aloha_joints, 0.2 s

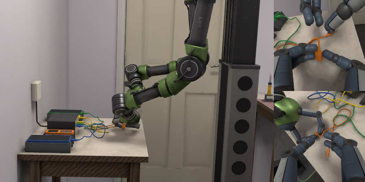R joints 14 -16 95 53 -108 17, 365 -116 897, 36 55 -76, 76 -64 -10, 20, tips 0 -19 145, 12 18 147, -12 18 147. L joints -21 1 65 52 -85 -19, 380 -87 839, 22 -82 -53, -95 -7 -29, 11, tips 0 15 129, 12 -12 130, -12 -15 131. Torso joints 788. Base. Camera 393 1846 1347, -4 -98 -17, -100 3 3
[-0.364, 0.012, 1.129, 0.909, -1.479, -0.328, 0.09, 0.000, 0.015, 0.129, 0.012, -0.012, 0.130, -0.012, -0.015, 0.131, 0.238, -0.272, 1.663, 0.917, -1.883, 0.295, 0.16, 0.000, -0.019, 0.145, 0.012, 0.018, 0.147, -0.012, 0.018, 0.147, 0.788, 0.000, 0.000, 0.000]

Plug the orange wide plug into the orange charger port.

[-0.364, 0.012, 1.129, 0.908, -1.479, -0.328, 0.00, 0.000, 0.013, 0.128, 0.012, -0.011, 0.129, -0.012, -0.012, 0.130, 0.290, -0.295, 1.732, 0.910, -1.953, 0.301, 0.16, 0.000, -0.020, 0.145, 0.012, 0.018, 0.147, -0.012, 0.018, 0.147, 0.788, 0.000, 0.000, 0.000]
